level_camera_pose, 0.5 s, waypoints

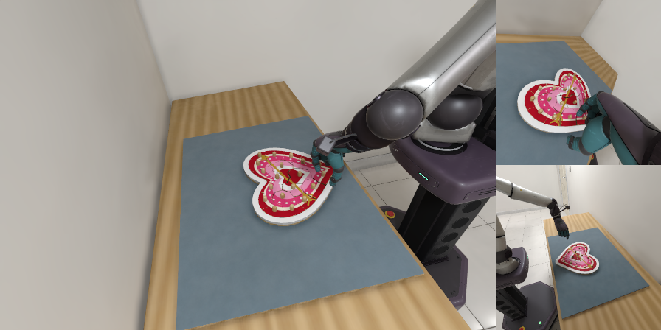R 139 427 449, -2 100 0, -41 -1 91, 26, tips 15 19 125, 15 75 125, 6 44 74, -10 41 65, -22 40 59. Base. Camera 561, -7 64 76, 99 11 0
R535607362498600500459499591026t500500500i500500500m500500500r500500500l500500500 B500500500

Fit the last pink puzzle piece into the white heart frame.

R549600357500600500485500599026m500500499r500499501l501499501
